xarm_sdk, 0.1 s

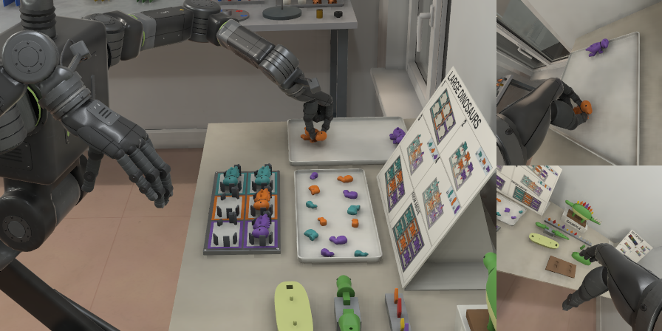R 356 -397 312, 0 0 -100, 100 0 0, 96, tips 15 -12 123, 21 106 124, 4 106 125, -13 107 122, -28 104 102. L 490 414 41, 0 0 -100, -63 -78 0, 6, tips 15 -32 124, 16 -63 125, 7 -44 71, -10 -40 63, -21 -39 57. Base. Camera 779 -1266 827, -24 86 -46, 97 25 -4
right.set_servo_cartesian([356.3, -397.1, 312.3, -179.9, -0.1, 90.0])
right.set_gripper_position(850)
right.move_thumb(15.0, -12.0, 123.1)
right.move_index(21.1, 105.6, 124.2)
right.move_middle(4.0, 106.3, 125.3)
right.move_ring(-12.5, 106.7, 121.6)
right.move_little(-28.1, 104.4, 102.2)
left.set_servo_cartesian([490.5, 413.8, 40.5, 179.9, 0.0, -38.8])
left.set_gripper_position(53)
left.move_thumb(15.4, -32.2, 124.4)
left.move_index(15.6, -62.6, 125.1)
left.move_middle(6.6, -43.8, 70.7)
left.move_ring(-9.8, -40.0, 62.7)
left.move_little(-20.7, -39.1, 56.7)
base.move(0.0, 0.0, 0.0)

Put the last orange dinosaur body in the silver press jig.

right.set_servo_cartesian([356.2, -397.1, 312.4, -179.9, -0.2, 90.0])
left.set_servo_cartesian([486.1, 401.6, 71.7, 180.0, -0.2, -40.0])
left.set_gripper_position(0)
left.move_thumb(15.8, -39.9, 122.5)
left.move_index(16.3, -55.8, 123.3)
left.move_middle(6.6, -43.8, 68.3)
left.move_ring(-9.8, -40.1, 60.5)
left.move_little(-20.8, -39.2, 54.7)
base.move(0.0, -0.1, 0.0)
